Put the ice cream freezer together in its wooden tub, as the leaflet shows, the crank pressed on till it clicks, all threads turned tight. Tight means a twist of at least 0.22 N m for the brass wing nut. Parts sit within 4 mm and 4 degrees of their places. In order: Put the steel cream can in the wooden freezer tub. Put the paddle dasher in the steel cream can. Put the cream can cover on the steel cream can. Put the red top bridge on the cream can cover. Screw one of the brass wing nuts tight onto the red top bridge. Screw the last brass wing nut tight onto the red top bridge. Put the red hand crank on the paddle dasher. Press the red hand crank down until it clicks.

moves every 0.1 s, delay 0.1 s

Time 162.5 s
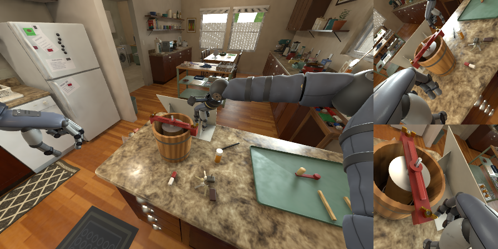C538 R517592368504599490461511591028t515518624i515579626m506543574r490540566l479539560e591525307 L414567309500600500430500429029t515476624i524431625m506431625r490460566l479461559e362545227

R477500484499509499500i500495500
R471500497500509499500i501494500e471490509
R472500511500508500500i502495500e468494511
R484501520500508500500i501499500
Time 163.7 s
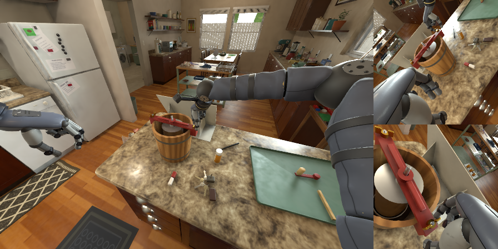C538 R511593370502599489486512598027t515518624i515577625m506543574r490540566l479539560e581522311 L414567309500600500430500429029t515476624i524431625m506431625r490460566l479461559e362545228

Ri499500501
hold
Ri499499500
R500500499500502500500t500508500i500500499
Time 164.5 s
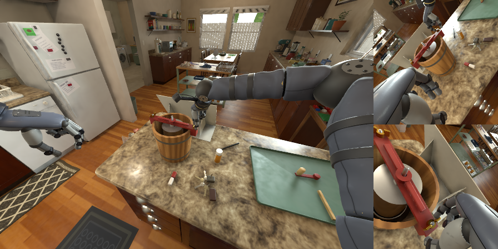C538 R511592370501599488492512599022t515523624i515576625m506543574r490540566l479539560e580522311 L414567309500600500430500429029t515476624i524431625m506431625r490460566l479461559e362545227

R500501500506522500500t501509498i501487497m500500497r500500497l501500497e482490500
R499501500506527499500t501506499i501489498m500500497r500500497
R499501500505533498500t501504500i501489498m500500497r500500497l501501498
R499500500503537498500t500504499m500500497r500500497l500500498
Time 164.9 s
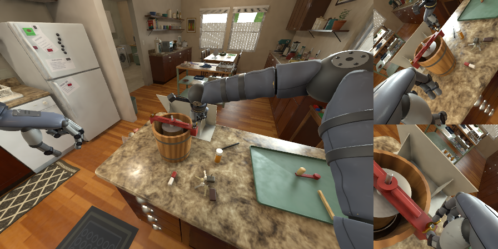C538 R510593371499600495518505598007t516533622i516567624m506543570r490540562l479539556e572518311 L414567309500600500430500429029t515476624i524431625m506431625r490460566l479461559e362545227

R498500500501539499500t501505499i501491498m500500497l500500498e466510510
R498500500500539499500t501507499i500490498m500500497r500501497l500500498e472522513
R499501500500536499500m500500497l500501498
R500501500500533500500i500490497
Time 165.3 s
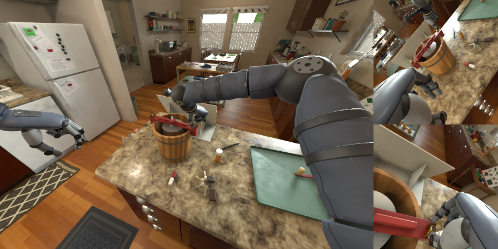C538 R510593372500600500571500570006t512533622i517564625m506543566r490540559l479540553e559523315 L414567309500600500430500429029t515476624i524431625m506431625r490460566l479461559e362545227

R500501499500529500500i500491498m500501498r500501498l500501499
R500501499499524499500t506505499i500494498l500501499
R500501498499518499500t506503500i499496499r499502499
R500501498500511500500t507501500i499498499m500500502r499501501l500500501
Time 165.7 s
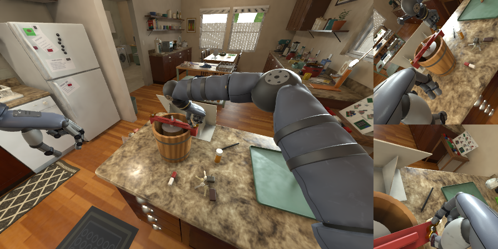C538 R510593373500600500594500535006t508532623i517563625m507544563r490541556l478541552e549528317 L414567309500600500430500429029t515476624i524431625m506431625r490460566l479461559e362545227

R500501498500505500500t508500501i499499500m500500503r500500503l501499502
Rt508500501m500500504r500499504l501499503
Rt508499501i498500500m500500504r500499504l501499503
R499501498499501500500m500500504r500499503l500499503
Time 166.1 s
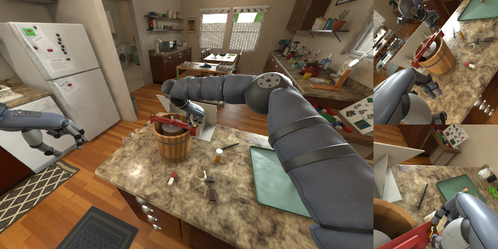C538 R509593373500600501597500526007t507531623i517563625m507544566r490542559l479541553e547530317 L414567309500600500430500429029t515476624i524431625m506431625r490460566l479461559e362545227

Ri498501500r500499503
Rm500500503l500500502
R500499499500500500500r500500502
hold
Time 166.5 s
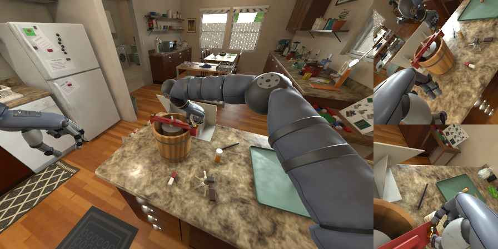C538 R509593373500600500597500526008t507531623i517563625m507544571r490540563l478540557e547530317 L414567309500600500430500429029t515476624i524431625m506431625r490460566l479461559e362545227

Rl501500501
R500500499
R500500499500500500500
hold
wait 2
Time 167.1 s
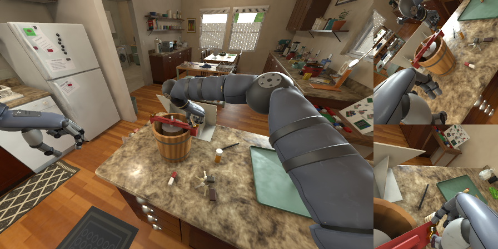C538 R509593373500600501596500527008t507531623i517563625m507544572r490541564l479540558e547529317 L414567309500600500430500429029t515476624i524431625m506431625r490460566l479461559e362545227

R499500498499489500500t509499501m500500501
R499501497499476500500t508497501i498503500r500500501
R499501498500477500500t507493501i499505500m500500502r500500502l500499501
R499499499500484500500t504492501i499507500
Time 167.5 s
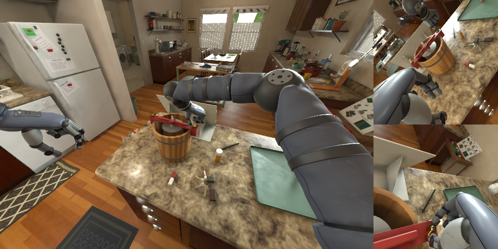C538 R509593372500600500588500548010t512529623i516565625m507544572r490541564l479540558e552528317 L414567309500600500430500429029t515476624i524431625m506431625r490460566l478461559e362545227

R500493500500492500500t502493501m500500502l500500501
R500486500i500504500l500500501
R500483500e500490496
R501483500e499490496
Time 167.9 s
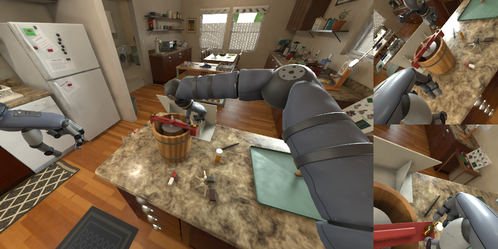C538 R509590372500600500582500557021t515522625i515572625m507544574r490541566l479539559e556525316 L414567309500600500430500429029t515476624i524431625m506431625r490460566l479461559e362545227

R501490500
R500496500
hold
hold
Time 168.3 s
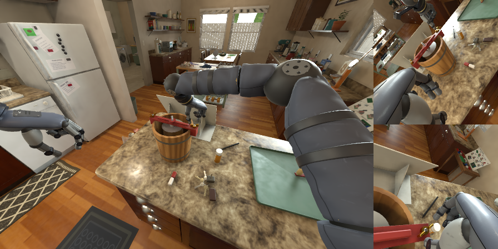C538 R509586372500600500583500556022t515521625i515572625m507544575r490541566l479539560e555523315 L414567309500600500430500429029t515476624i524431625m506431625r490460566l479461559e362545227

hold
Rt500497501i500505502m499500504
Rt500487501i502515502m499504521
Rt500475500i505526500m498526542
Rt501471498i506526498m499551545
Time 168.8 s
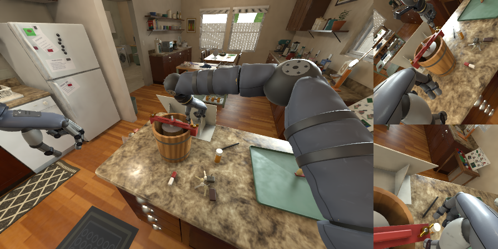C538 R509586372500600500583500556029t515517625i516578627m506543581r490541566l479539560e555523315 L414567309500600500430500429029t515476624i524431625m506431625r490460566l479461559e362545227

Rt501478497i506517497m500557528
Ri504509498m502535508
Rm502518500
hold
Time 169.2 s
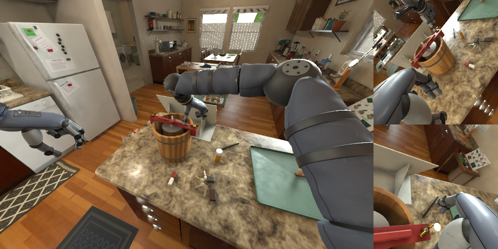C538 R509586372500600500583500556096t515489623i523604625m505600626r490541566l479539560e555523315 L414567309500600500430500429029t515476624i524431625m506431625r490460566l479461559e362545227

hold
hold
R516498496500501500500t500509502i500496502m500496500
R533496493500503500500t500517501i500488501m500488499
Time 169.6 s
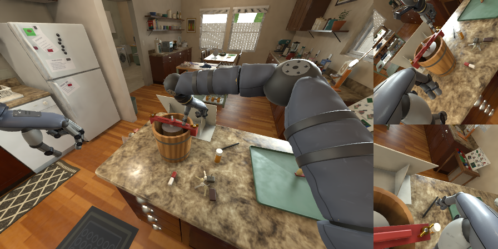C538 R509586372500600500583500556096t515488623i524606624m506606626r490541566l479539560e555523315 L414567309500600500430500429029t515476624i524431625m506431625r490460566l479461559e362545227

R548501490500505500500i500488501m500489500e541493493
R555508488500506500500t499511500i500489500m500488500e545496491
R557513487499507500500t499505500i500489500m500487500e547500489
R556514488499507500500t500504500i501500500m500499500e545504488
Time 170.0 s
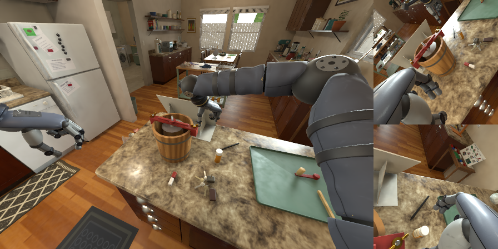C538 R527587368500600500586500551074t515504624i523593626m506594625r490541566l479539560e571521313 L414567309500600500430500429029t515476624i524431625m506431625r490460566l479461559e362545227

R555515488500508500500t500509500i500499500m500499500r500500499l500500499e543506486
R555516488500508500500t500503500i500497500m500496500r500499500l501500500e540507485
R556517488500509499500t500502500i500496500m500495500e539509483
R556517488500509499500i500496500m500495500r500500501l500500501e537510482
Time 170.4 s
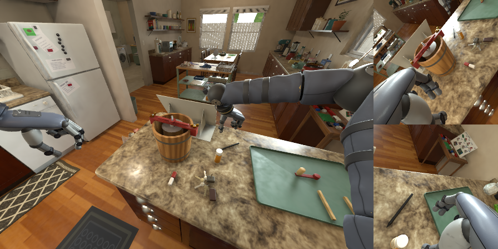C538 R552593363499600500591501541062t515512624i524588626m506588625r490540565l479539559e591523306 L414567309500600500430500429029t515476624i524431625m506431625r490460566l479461559e362545227

R555518487499510500500t500501500i500501500m500499500e537515481
R554518488499510500500t500507500i500498500m500497500r500500499l500500499e538523480
R555519488500510499500t500501500i500500499m500499500r500500499l501500500
R555518488500509499500t500505500i500496500m500497500l500500499e533523476
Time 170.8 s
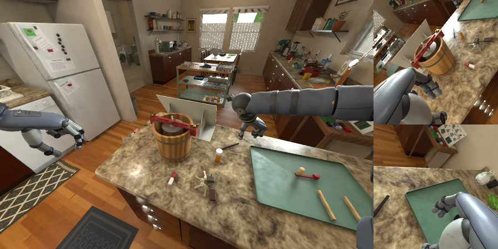C538 R575601358499600500596501527057t515513624i524586626m506584625r490540566l479539560e608530298 L414567309500600500430500429029t515476624i524431625m506431625r490460566l479461559e362545227

R554518488500509500500t500496500i500498500m500500499r500500501l500500501e531523474
R554519488500509500500m500501500e528522473
R554519488500509500500m500501500e525524473
R554519488500510499500
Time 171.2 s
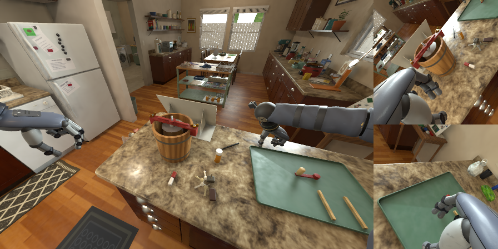C538 R599609353499600500599501514055t515513624i524583625m506582625r490540566l479539560e621540287 L414567309500600500430500429029t515476624i524431625m506431625r490460566l479461559e362545227

R555519488500510499500e518522475
R554520488500509500500
R554520487500509500500
R554519488500508499500
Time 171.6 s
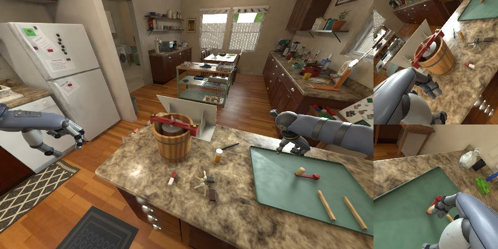C538 R623618348499600500600501499057t515511624i524583625m506583625r490540567l479539560e629549276 L414567309500600500430500429029t515476624i524431625m506431625r490460566l479461559e362545227

R554519488500508499500
R554520488501508499500
R554520488501507499500
R553519488500506500500
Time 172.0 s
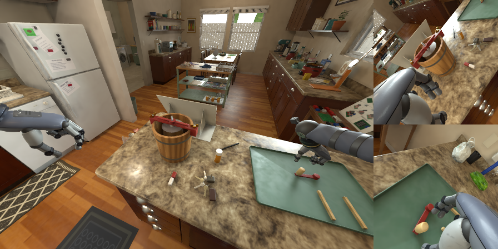C538 R647627342500600500599500487057t515511624i524583625m506583625r490540567l479539560e632553269 L414567309500600500430500429029t515476624i524431625m506431625r490460566l479461559e362545227

R547517490500505500500
R538514492500504499500
R521507495
R506502499501501499500
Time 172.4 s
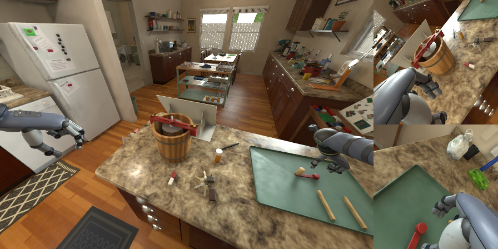C538 R667634338499600499598500479057t515511624i524583625m506583625r490540567l479539560e632556269 L414567309500600500430500429029t515476624i524431625m506431625r490460566l479461559e361545227

hold
R499499500
R500501500t500504500i500496500m500496500
R500511500500499500500t500505500i500495500m500495500
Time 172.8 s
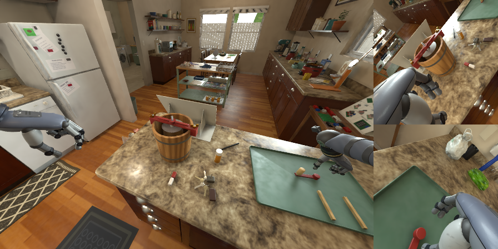C538 R669635337500600500598500479057t515511624i524583625m506583625r490540567l479539560e633556268 L414567309500600500430500429029t515476624i524431625m506431625r490460566l479461559e362545227

R499521500500497500500t500505500i500495500m500495500
R498526500t500504500i500495500m500495500
R498525500500498500500t500504500i500496500m500496500
R499521500i500498500m500498500r500500499l500500499
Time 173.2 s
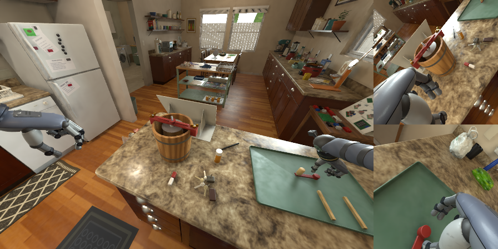C538 R668642338500600500598500481046t515516624i524577626m506577625r490540567l479539560e632558271 L414567309500600500430500429029t515476624i524431625m506431625r490460566l479461559e362545227

R500516500i500499500m500499500
R500508499t500505499i500496499m500497499
Rt500501500i500499500m500499500
R500500500
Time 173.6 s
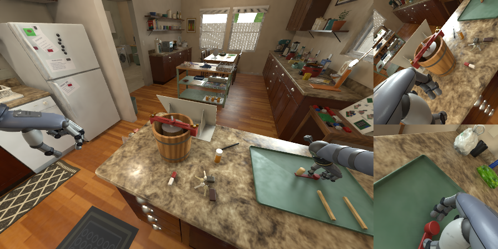C538 R668650337500600500598500482040t515519624i524574625m506574625r490540566l478539559e630560273 L414567309500600500430500429029t515476624i524431625m506431625r490460566l479461559e362545227

hold
Rt500503500i500496500m500496500
R500501500t500511500i500488500m500488500
R501501500t500512500i500488500
Rt500512500i500489500m500489500
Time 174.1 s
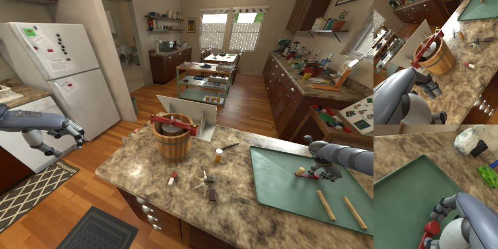C538 R668649338500600500598500482033t515522625i524569626m506569625r490540566l478539559e631560274 L414567309500600500430500429029t515476624i524431625m506431625r490460566l479461559e362545227

Rt500501499i500499499m500499499
Rt501506498i499497499m500497498r500500499
Rt501514495i498494497m500494496r500500497l501500497
Rt502518494i498492497m499492496
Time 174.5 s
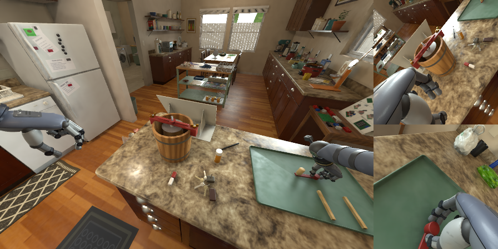C538 R669649338500600500598500482021t515528625i524563626m506565626r490540566l478539559e631560274 L414567309500600500430500429029t515476624i524431625m506431625r490460566l478461559e362545228

Rt502516495m499492497r500500497
Rt502516496i499491498m500490497r500500497l501501497
hold
R500499500t502516495r500500497
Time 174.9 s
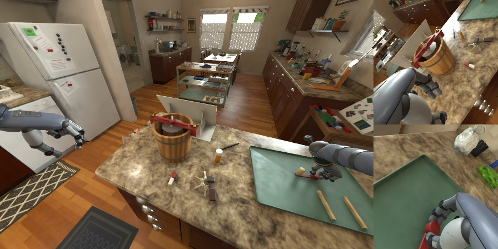C538 R669650338500600500598500482018t515530624i523562625m506564625r490540562l479539556e631560274 L414567309500600500430500429029t515476624i524431625m506431625r490460566l479461559e362545227

R500491500t501516495r500501497l500500498
R499481501
R494471502500498501500
R486463503500496501500r499501498l500501499
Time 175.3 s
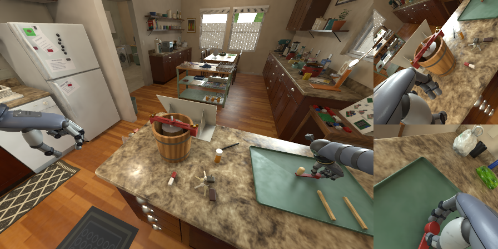C538 R668646337500600500598500482018t515530624i524562625m507563625r490541558l479540553e631559271 L414567309500600500430500429029t515476624i524431625m506431625r490460566l479461559e362545227

R473460507500494500500
R462462511500492500500
R454466513500491501500r500501499l500501499
R449468514499490501500
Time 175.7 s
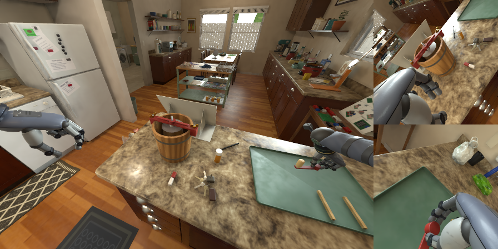C538 R658630341500600501600500491018t515530624i524561625m507563625r490541557l478541552e634556266 L414567309500600500430500429029t515476624i524431625m506431625r490460566l479461559e362545228

R447471515499488501500
R446473515500487501500
R445475515500487502500
R444476516500486502500e492491518
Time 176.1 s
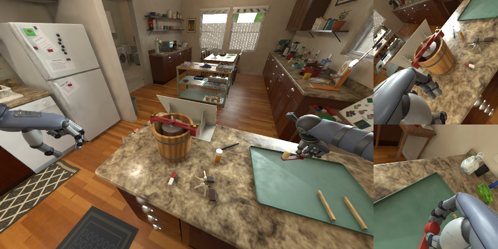C538 R635617347499600500600501508018t515530624i524561625m507563625r490542556l478542551e633554268 L414567309500600500430500429029t515476624i524431625m506431625r490460566l478461559e362545227

R443477516500485502500e490487521
R443477516500486501500
R443479516499486501500
R443480516499485502500
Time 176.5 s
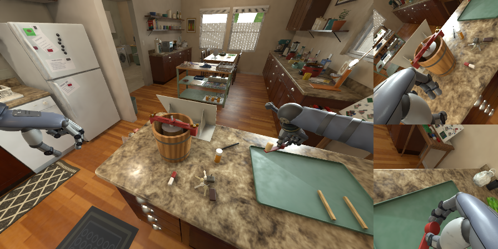C538 R611606353498600500596502529018t515530624i524561625m507563625r490542556l478542551e629549277 L414567309500600500430500429029t515476624i524431625m506431625r490460566l479461559e362545227

R443480516500485502500
R443481515500485501500
R442482515500485501500e476485528
R442482516500485502500e473485528
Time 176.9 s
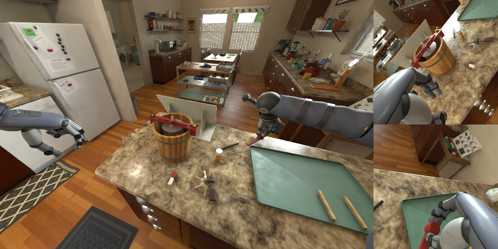C538 R589599359497600499588504547018t515530624i524561625m507563625r490542556l478542551e620544289 L414567309500600500430500429029t515476624i524431625m506431625r490460566l479461559e362545227

R442482516499485502500e471486527
R442483516499484501500e469488526
R442483516500485501500e467490525
R442484516500486501500e464490524
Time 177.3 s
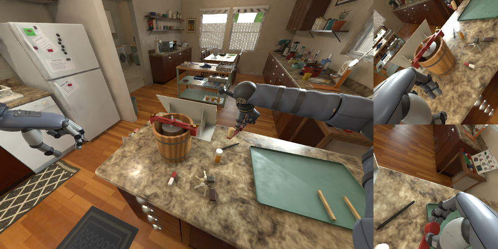C538 R560590367496600497573505568018t515530624i524561625m507563625r490542556l478542551e608538301 L414567309500600500430500429029t515476624i524431625m506431625r490460566l479461559e362545227

R442485516500486501500e462490522
R441486516500486501500e460492520
R441486516500486501500e458493518
R441487516500487502500e456494516
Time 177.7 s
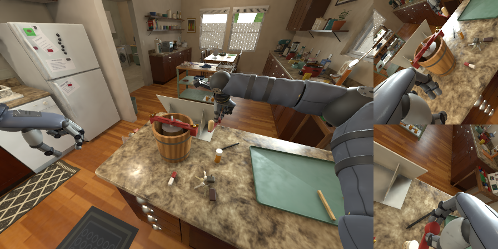C538 R535584374496600495557506582018t515530624i524561625m507563625r490542556l478542551e591534311 L414567309500600500430500429029t515476624i524431625m506431625r490460566l479461559e362545227

R441488516500488501500
R441489516500489501500
R440491516500489501500
R442493516500490501500e444501506
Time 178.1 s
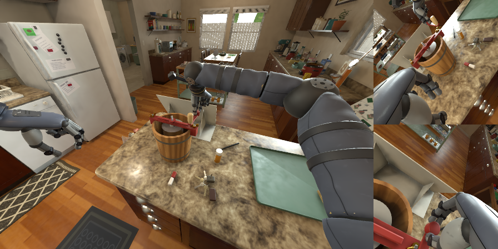C538 R509579381496600493541508591018t515530624i524561625m507563625r490542556l478542551e569533318 L414567309500600500430500429029t515476624i524431625m506431625r490460566l479461559e362545227

R449500514500492501500e449503502
R460505511501494501500
R478505506
hold
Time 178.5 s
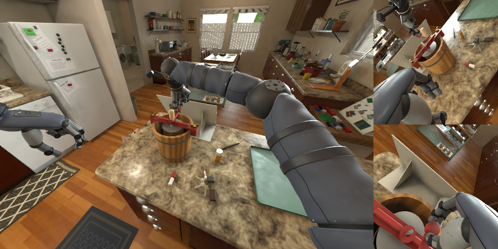C538 R487578387496600492529509595018t515530624i524561625m507563625r490542556l478542551e548534319 L414567309500600500430500429029t515476624i524431625m506431625r490460566l479461559e362545227

R502500500500500500500
hold
hold
hold
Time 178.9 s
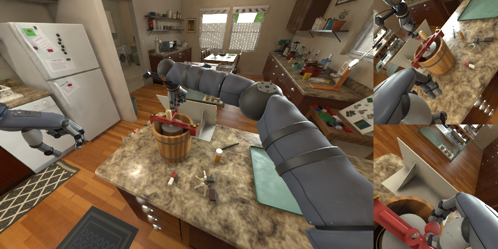C538 R485579387496600493528508596018t515530624i524561625m507563625r490542556l478542551e545535319 L414567309500600500430500429029t515476624i524431625m506431625r490460566l478461559e361545227

R498500499501500501500
R497500497
R497500496
R496500496
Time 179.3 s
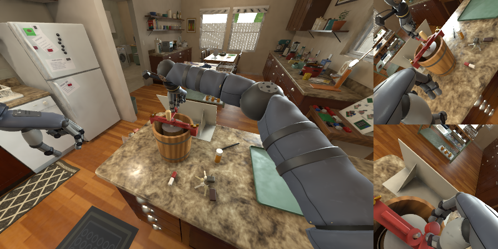C538 R485579387495600493528508596018t515530624i524561625m507563625r490542556l478542551e546535319 L414567309500600500430500429029t515476624i524431625m506431625r490460566l479461559e362545227

R495501496501500501500
R495501496
R496502497
R497503497501499501500
